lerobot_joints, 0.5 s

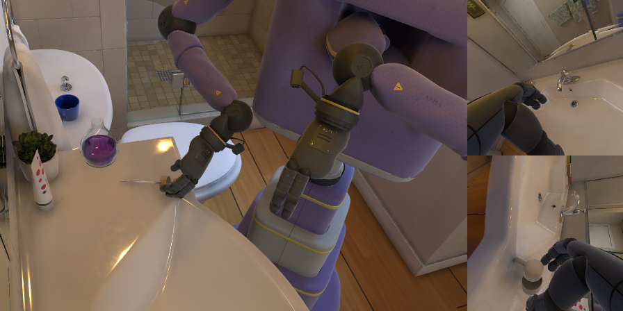R joints 12 42 -60 115 -25 -84 36, 366 -287 54, 19 -68 -71, 96 28 -1, 53, tips 17 6 105, 26 75 107, 7 75 107. L joints 82 10 -79 99 45 -97 82, 477 -22 322, 0 0 -100, -100 0 0, 83, tips 17 11 104, 26 -92 107, 7 -92 107. Torso joints 536. Camera 969 12 858, -67 -19 -72, -42 89 15
{"right_j1.pos": 12.3, "right_j2.pos": 42.4, "right_j3.pos": -60.4, "right_j4.pos": 115.1, "right_j5.pos": -25.5, "right_j6.pos": -84.1, "right_j7.pos": 35.6, "right_grip.pos": 64, "right_thumb_x.pos": 16.8, "right_thumb_y.pos": 6.4, "right_thumb_z.pos": 105.5, "right_index_x.pos": 26.3, "right_index_y.pos": 74.8, "right_index_z.pos": 106.7, "right_middle_x.pos": 7.2, "right_middle_y.pos": 74.8, "right_middle_z.pos": 106.7, "left_j1.pos": 81.6, "left_j2.pos": 9.5, "left_j3.pos": -78.8, "left_j4.pos": 98.7, "left_j5.pos": 44.9, "left_j6.pos": -97.3, "left_j7.pos": 81.6, "left_grip.pos": 100, "left_thumb_x.pos": 16.8, "left_thumb_y.pos": 10.8, "left_thumb_z.pos": 104.2, "left_index_x.pos": 26.3, "left_index_y.pos": -91.8, "left_index_z.pos": 106.5, "left_middle_x.pos": 7.2, "left_middle_y.pos": -91.8, "left_middle_z.pos": 106.5, "t1.pos": 536.4}

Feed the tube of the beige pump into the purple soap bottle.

{"right_j1.pos": 11.3, "right_j2.pos": 42.5, "right_j3.pos": -60.5, "right_j4.pos": 112.1, "right_j5.pos": -26.8, "right_j6.pos": -80.9, "right_j7.pos": 38.0, "right_grip.pos": 44, "right_thumb_x.pos": 16.8, "right_thumb_y.pos": 14.4, "right_thumb_z.pos": 105.5, "right_index_x.pos": 26.3, "right_index_y.pos": 65.1, "right_index_z.pos": 106.7, "right_middle_x.pos": 7.2, "right_middle_y.pos": 65.1, "right_middle_z.pos": 106.7, "left_j1.pos": 81.6, "left_j2.pos": 9.5, "left_j3.pos": -78.8, "left_j4.pos": 98.7, "left_j5.pos": 44.9, "left_j6.pos": -97.2, "left_j7.pos": 81.6, "left_grip.pos": 100, "left_thumb_x.pos": 16.8, "left_thumb_y.pos": 10.8, "left_thumb_z.pos": 104.2, "left_index_x.pos": 26.3, "left_index_y.pos": -91.8, "left_index_z.pos": 106.5, "left_middle_x.pos": 7.2, "left_middle_y.pos": -91.8, "left_middle_z.pos": 106.5, "t1.pos": 536.5}
